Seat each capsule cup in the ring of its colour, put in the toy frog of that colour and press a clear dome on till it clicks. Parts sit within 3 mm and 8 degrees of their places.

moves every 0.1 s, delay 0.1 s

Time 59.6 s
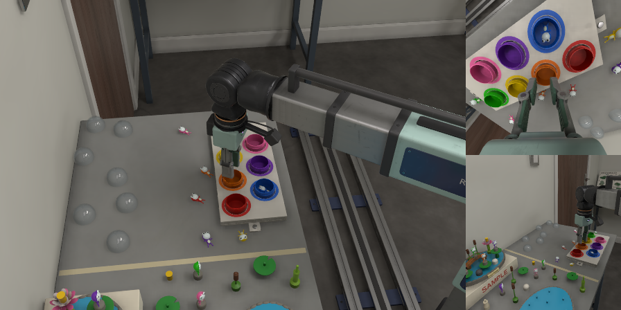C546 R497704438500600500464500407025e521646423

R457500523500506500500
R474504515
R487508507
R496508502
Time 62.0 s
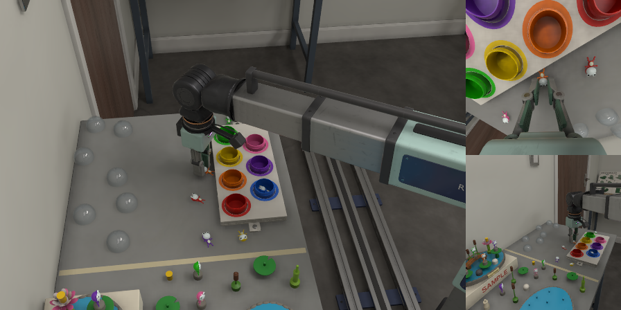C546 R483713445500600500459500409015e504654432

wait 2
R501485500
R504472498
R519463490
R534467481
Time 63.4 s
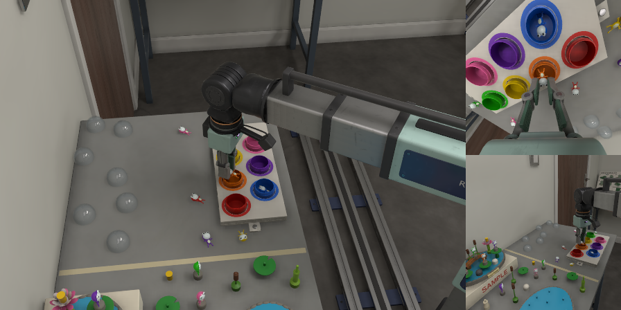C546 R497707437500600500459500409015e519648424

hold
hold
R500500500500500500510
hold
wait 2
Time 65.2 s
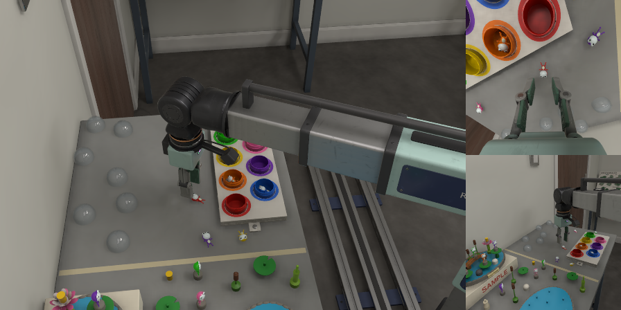C546 R478706425500600500467500406032e501648414

hold
R500510499500499500500
R499518499
R499522499
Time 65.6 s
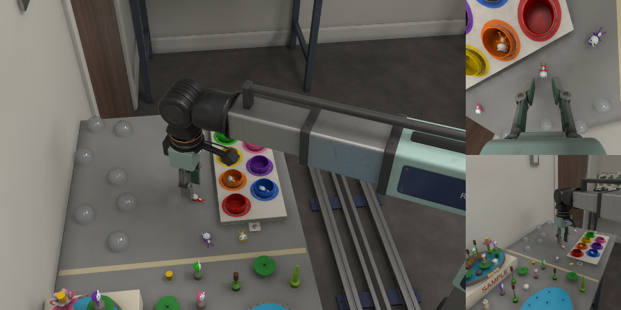C546 R478707425500600500468500405032e501648414

R499519499
R500511500
R500506500
hold
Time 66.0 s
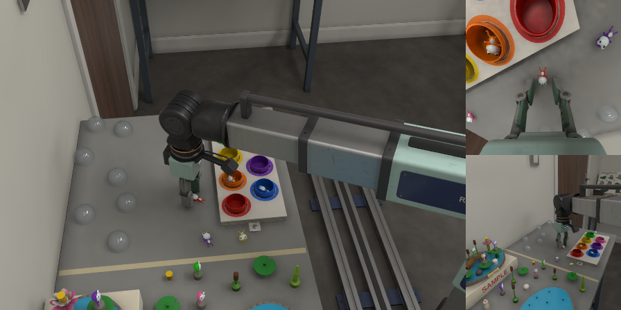C546 R478713424500600500468500405032e500654414

R500501500500500500478
hold
hold
hold
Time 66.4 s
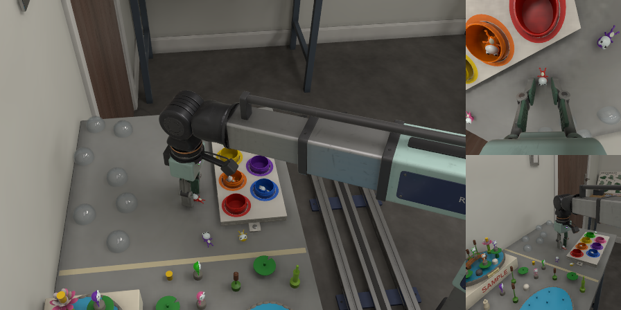C546 R478714424500600500468500405021e500654414

hold
hold
R500500500500500500495
R500500500500500500504
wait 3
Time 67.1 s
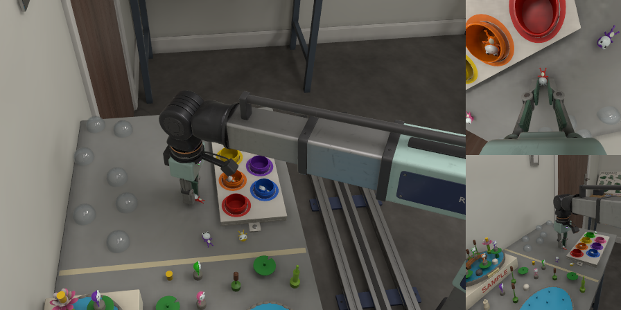C546 R478714424500600500468500405015e500654414

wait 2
R501489500
R504478499
R514467496
R527465492
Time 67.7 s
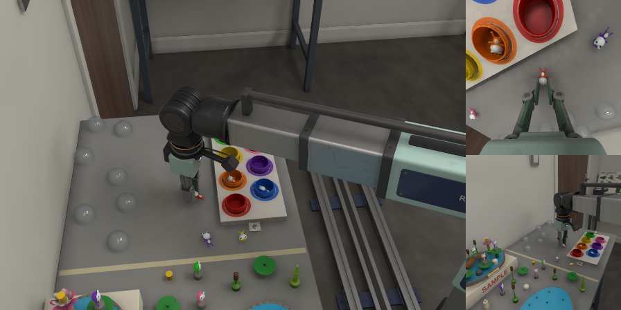C546 R479710424500600500468500405015e501652414

R541474487
R550487484
R546501485
R536510489
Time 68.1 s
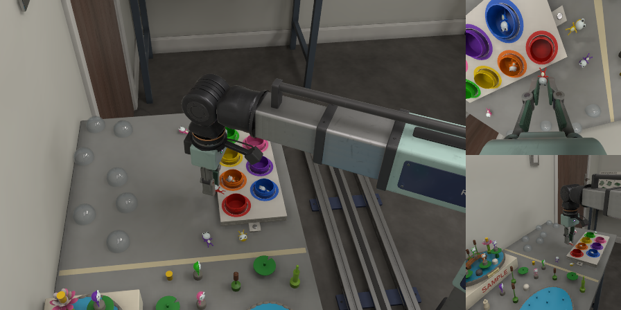C546 R492702420500600500468500405015e512644410

R521515494
R510515497
R503510499
hold
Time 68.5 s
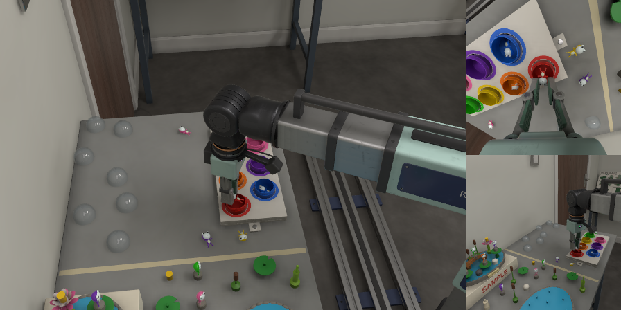C546 R499706418500600500468500405015e521647407

hold
hold
R500500500500500500510
hold
hold
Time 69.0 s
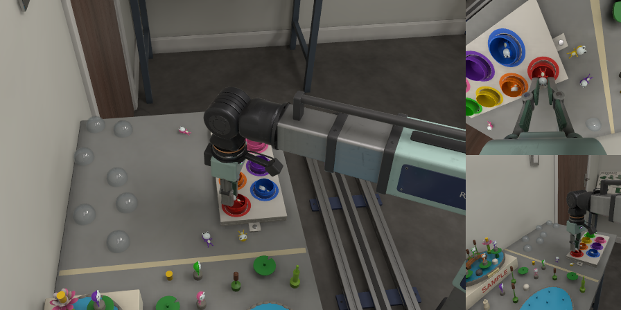C546 R499707418500600500468500405016e521648407

hold
R499500499500501500500
R496496495500507500500
R491492488500517500500
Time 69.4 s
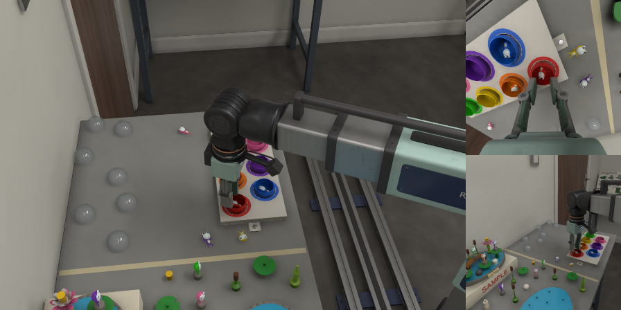C546 R499707418500600500468500405025e521648407

R485492479500530500500
R480494472500540500507
R477497467500546500500
R476498466500548500500
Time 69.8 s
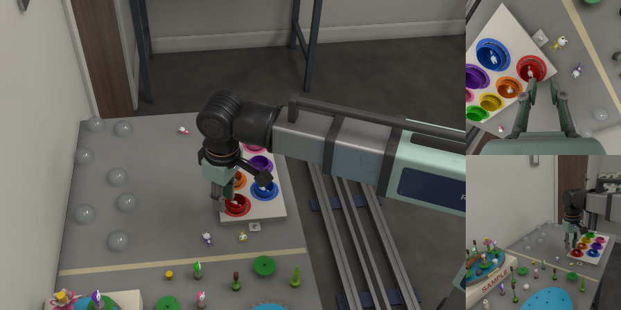C546 R495705413500600500443500418025e518646403

R479499470500543501500
R483500476500535501500
R490504485499522501500
R495508492499511500500
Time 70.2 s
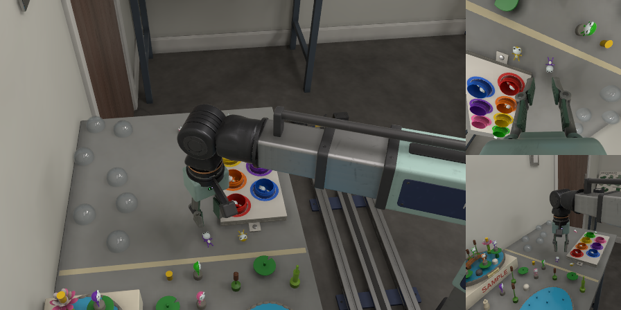C546 R488704402500600501411500454032e511646394

R498508498
hold
hold
hold
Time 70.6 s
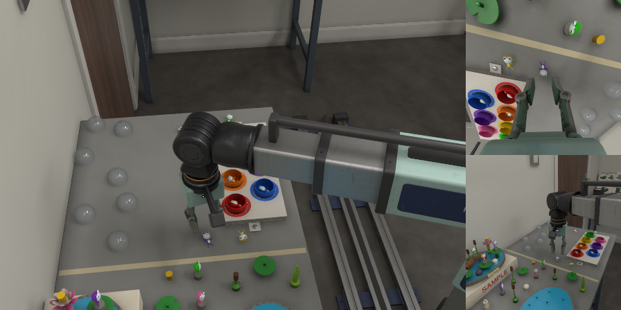C546 R486706400500600500407500463032e510648393

R501509499
R501518498
R500522498
R500519498
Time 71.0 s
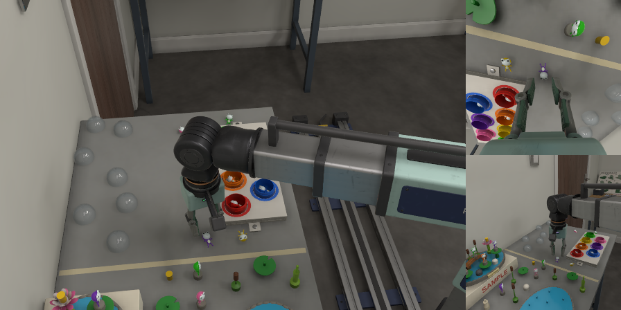C546 R487710400500600500407500463032e510650393

R500511499
R500506500
hold
R500500500500500500478
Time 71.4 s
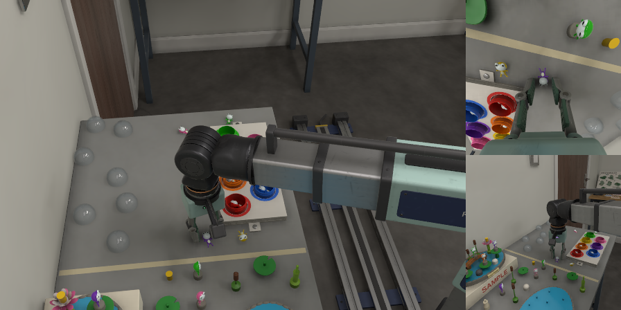C546 R487714400500600500407500463032e510654392

hold
hold
R500500500
hold
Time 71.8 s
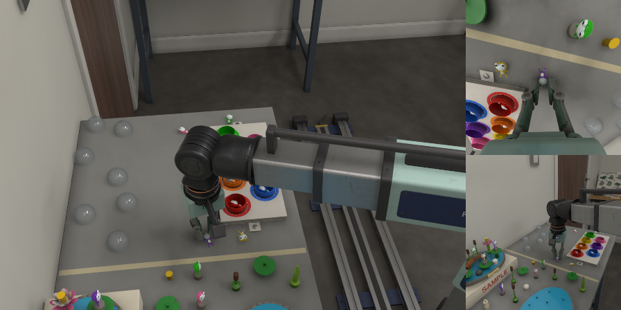C546 R487713400500600500407500463015e510654392

hold
R500500500500500500495
R500500500500500500504
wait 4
R502487504
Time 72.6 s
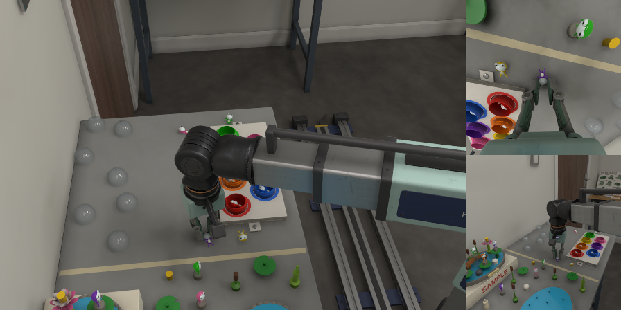C546 R487714400500600500407500463015e510654392

R505476510
R514470525
R523473540
R532481555
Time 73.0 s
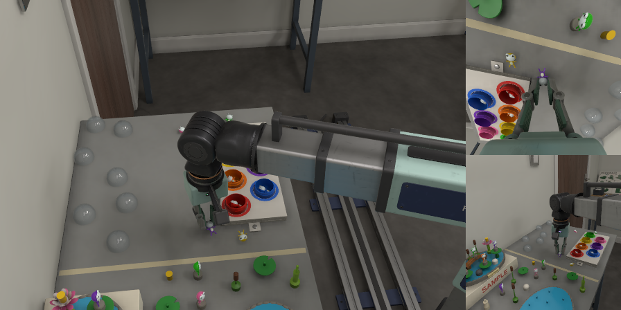C546 R489707404500600500407500463015e512649395

R536489563
R538494566
R538496567
R538497566
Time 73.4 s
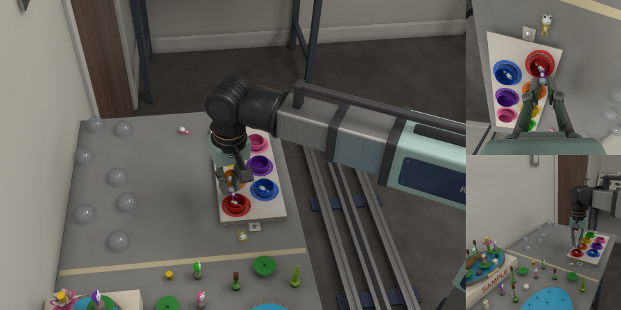C546 R500702425500600499407500463015e521645411

R537498564
R531504554
R524510542
R514514525
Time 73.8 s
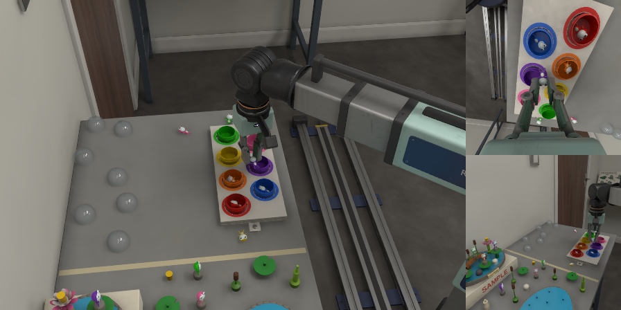C546 R512702445500600499407500463015e531644429

R507514512
R502510503
hold
hold
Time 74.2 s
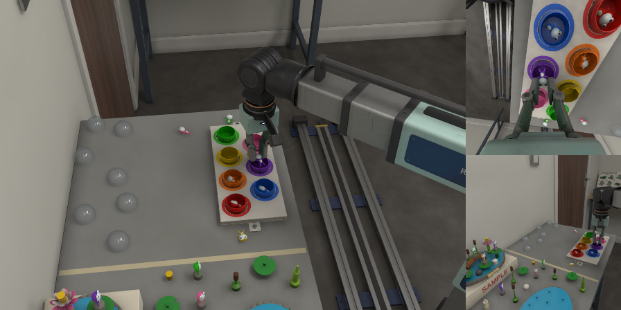C546 R515707449500600500407500463015e534648434

hold
hold
R500500500500500500510
hold
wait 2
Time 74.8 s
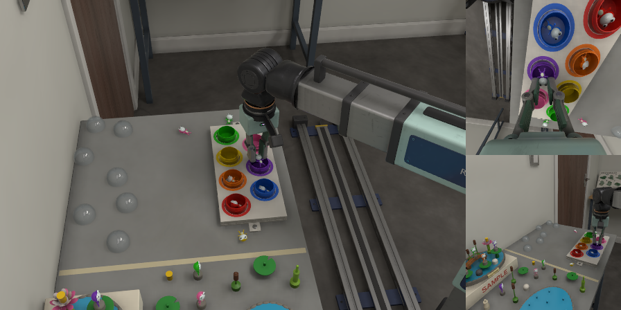C546 R515707449500600500407500463018e534648434

hold
hold
R499497493
R497493481500501500500
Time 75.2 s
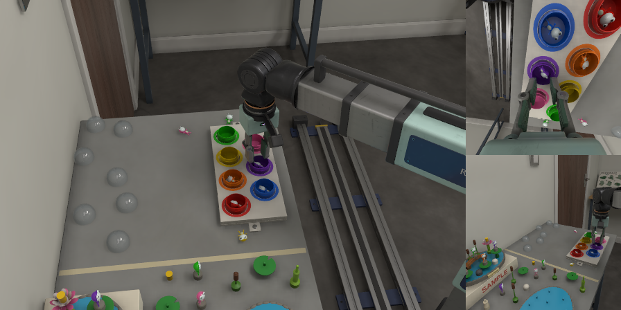C546 R515707449500600500407500463025e534648434

R494491463500503500507
R491493444500505500500
R489496430500506500500
R488498422500507500500
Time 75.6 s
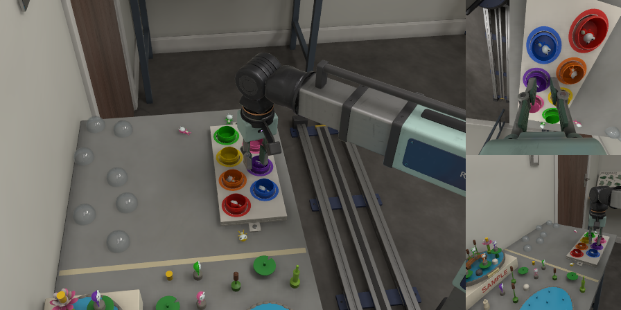C546 R513705440500600500406500466030e533646425

R488499420500507500500
R488500420500507500500
R489500427499506501500
R490500437499505501500
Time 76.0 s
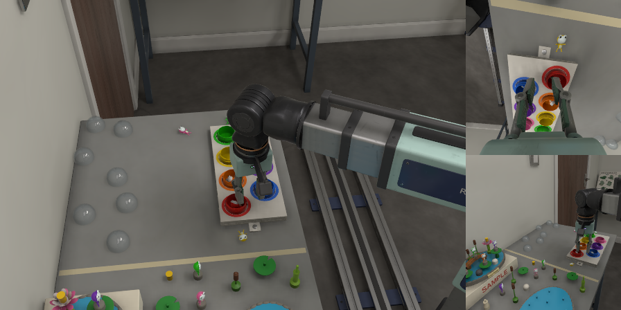C546 R509704414501600501404501473032e531646403

R493502455499504501500
R496506475
R498508490
hold
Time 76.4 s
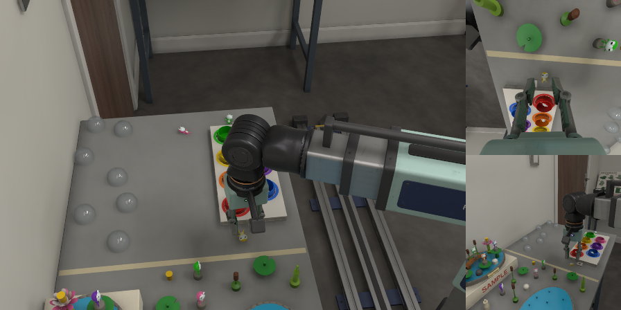C546 R506705396500600501402500478032e530646388

hold
R500501500
hold
hold
R500509500500502500500
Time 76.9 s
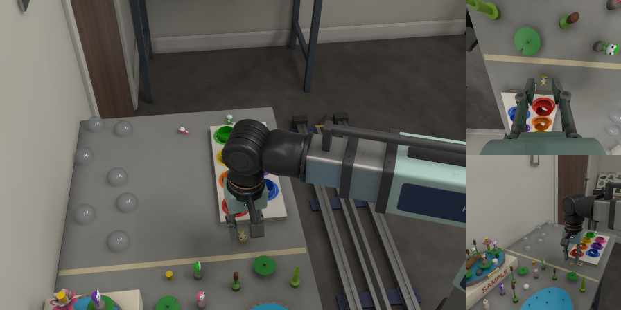C546 R506706396500600500402500478032e530648388

R499518499500504500500
R499522499
R499519499
R500511500500501500500
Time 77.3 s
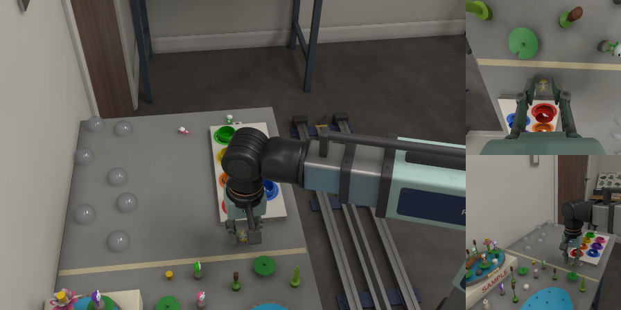C546 R506712396500600500402500481032e530651388

R500505500
hold
R500501500500500500478
hold
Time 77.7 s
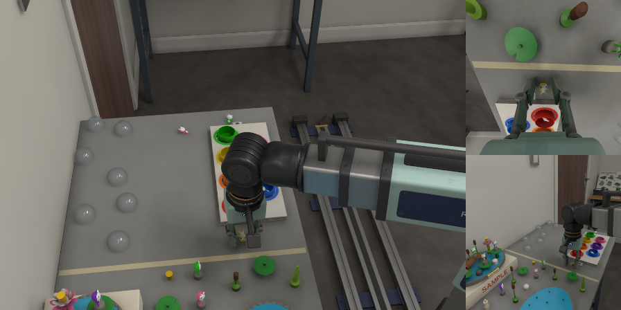C546 R506713396500600500402500482032e530653388

R500500500
hold
hold
R500500500500500500495
R500500500500500500504
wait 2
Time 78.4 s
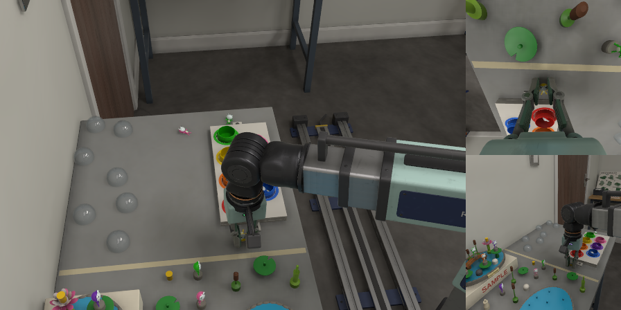C546 R506713396500600500402500482015e530653388

hold
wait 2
R500487502500499500500
R499474507500497500500
R498464523500490500500
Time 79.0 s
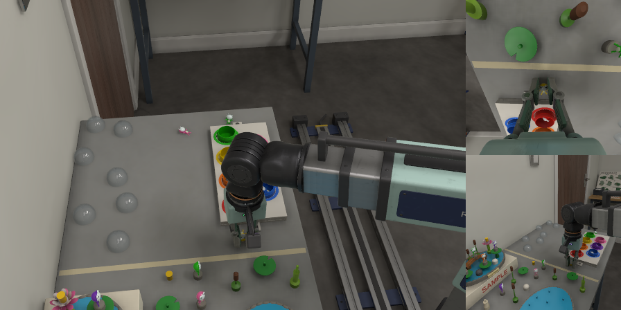C546 R506713396500600500402500482015e530653388

R497465541500482500500
R496476560500473499500
R495488571500468499500
R494496577501465499500
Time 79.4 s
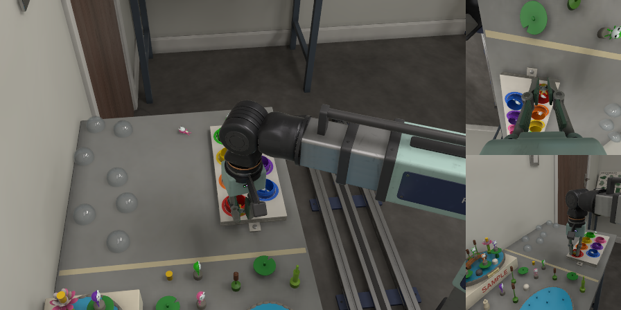C546 R505702406499600500406499466015e529644397

R494500579501465500500
R495501579501465500500
R495502576501466500500
R496507564501471500500
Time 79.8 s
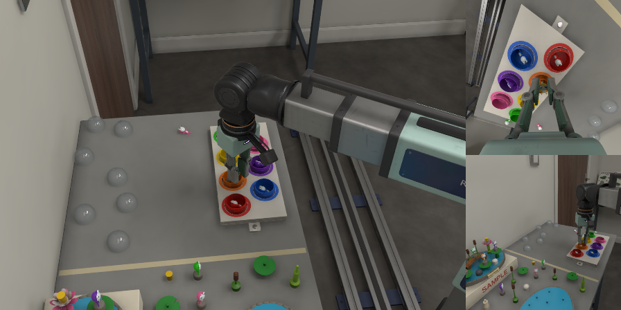C546 R503701432500600500427500432015e525643419

R497512549500477500500
R499515529500486500500
R500515514
R500510504
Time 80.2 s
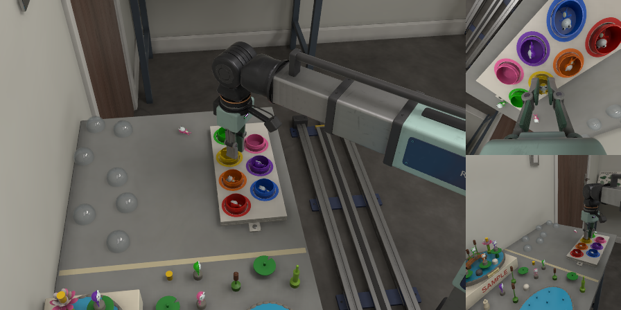C546 R502704450500600499449500414015e522646436

hold
hold
hold
R500500500500500500510
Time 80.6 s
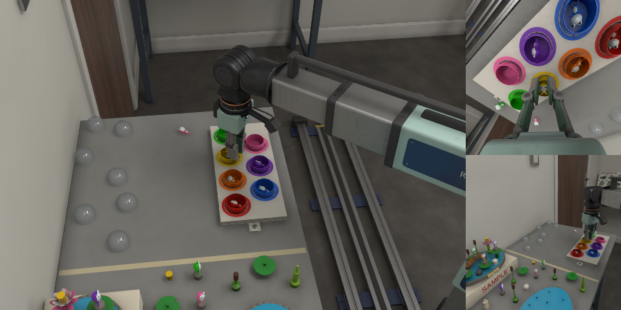C546 R502707451500600500451500413015e522648437

hold
hold
hold
R498500501
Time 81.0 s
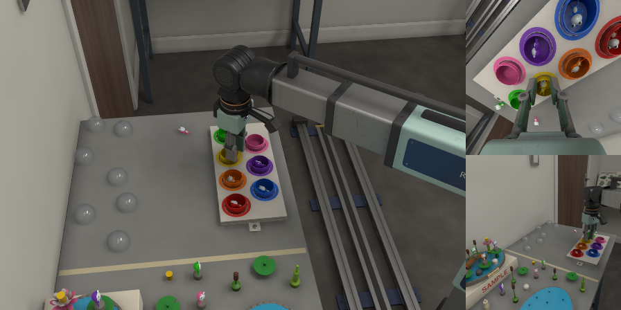C546 R502707451500600500451500413025e522648437

R492496506
R483492513500499500507
R470492524500498500500
R459494534500497500500
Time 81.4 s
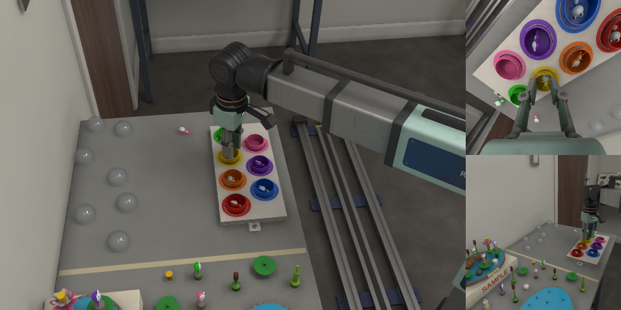C546 R499705454500600500451500413025e520647438

R451497540500496500500
R448498543500495500500
R447499543500495500500
R449499542500496500500
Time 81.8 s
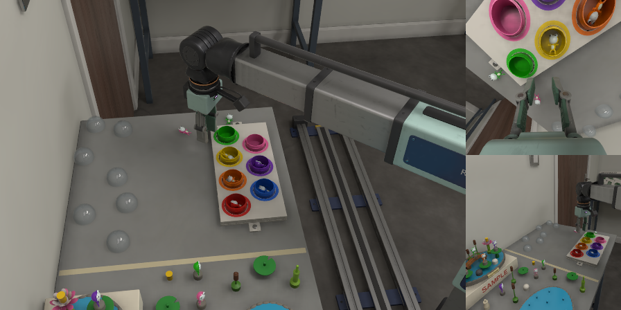C546 R483704466500600500455500411032e505646450

R455500537501497501500
R465501529501497501500
R479504518
R490508509500499500500
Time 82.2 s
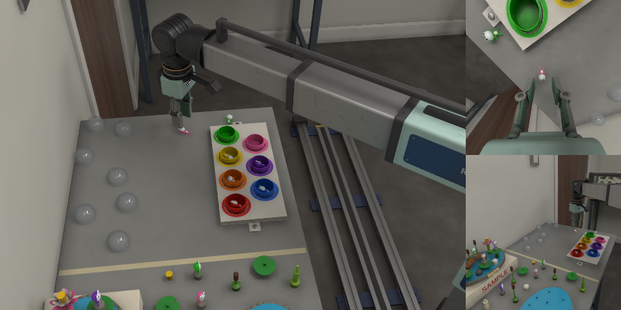C546 R469704478500600500459500409032e490646462

hold
R499505500
hold
hold
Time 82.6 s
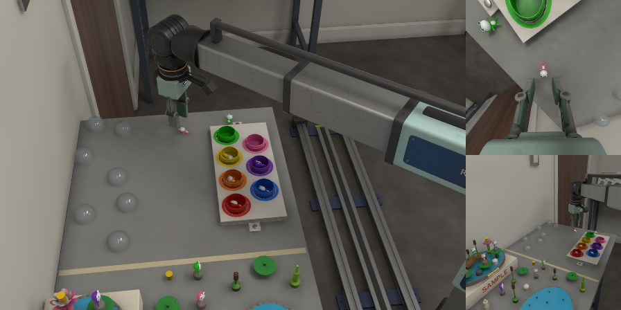C546 R467706479500600500459500409032e487648464

hold
R500509500500501500500
R500517499
R500522499
R500519500500501500500
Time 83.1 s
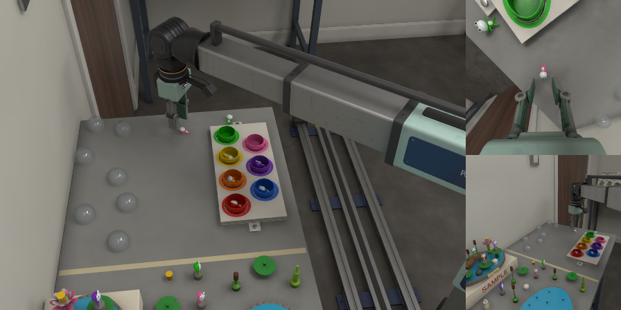C546 R467708479500600500459500409032e487650464

R500512500
hold
hold
R500500500500500500478
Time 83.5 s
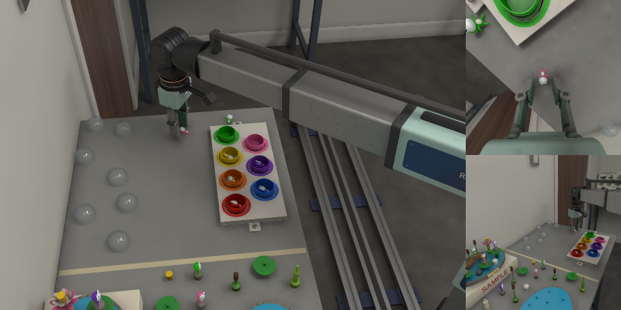C546 R467713479500600500458500409032e487654464

hold
hold
hold
hold
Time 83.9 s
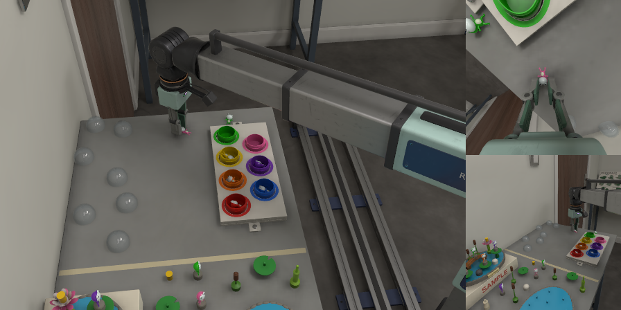C546 R467713479500600500458500409015e487655464

hold
R500500500500500500495
R500500500500500500504
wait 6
R504487499
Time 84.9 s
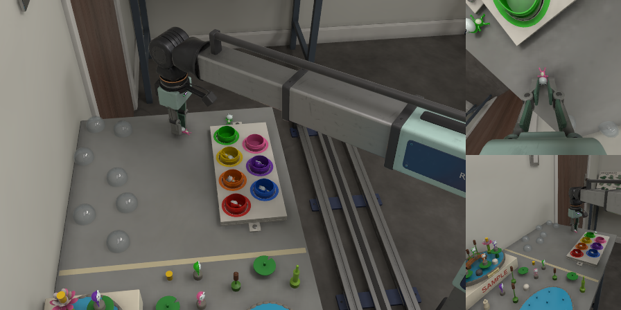C546 R467713479500600500458500409015e487655464

R511475496
R529469491
R547473484
R563481480
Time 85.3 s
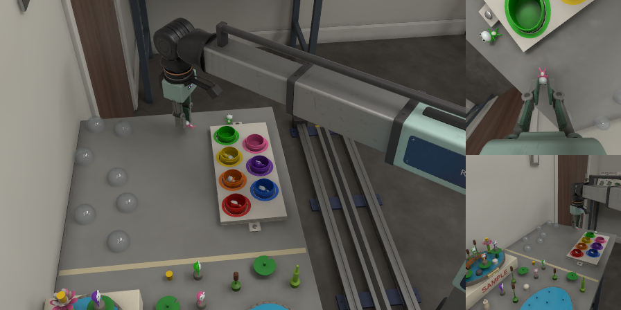C546 R472706478500600500458500409015e490649463

R571488476
R574493475
R572497476
R561503480
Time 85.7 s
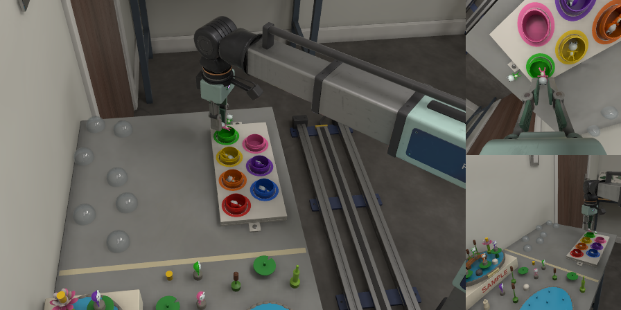C546 R495702470500600500458500409015e512645455

R546509485
R527514491
R513514496
R504510499
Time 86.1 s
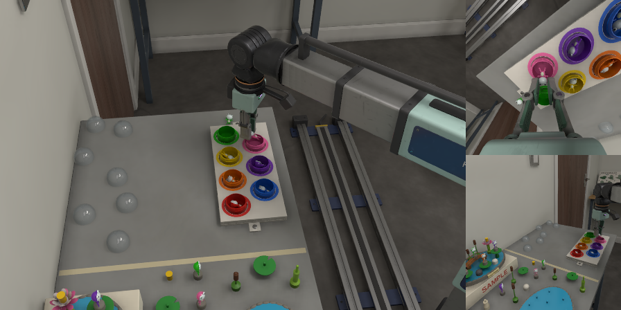C546 R510705465500600500458500409015e528646449

hold
hold
hold
R500500500500500500510
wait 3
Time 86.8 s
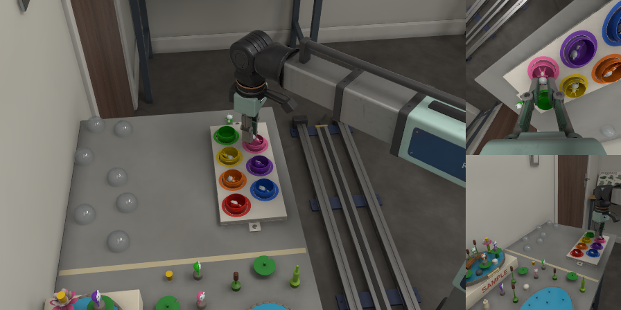C546 R511707465500600500458500409015e529648448

hold
hold
R499500501500501500500
R497496507500509500500
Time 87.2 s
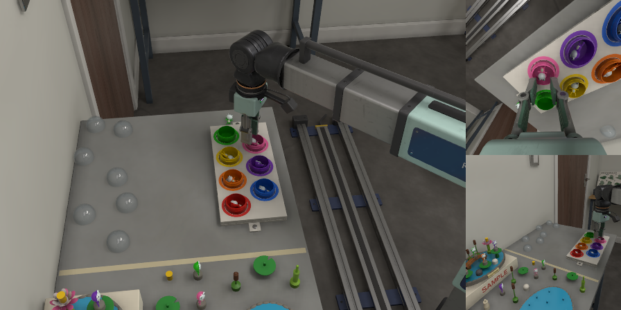C546 R511707465500600500458500409025e529648448

R494492515500519500507
R490492525500533500500
R486494533500544500500
R484497538500552500500
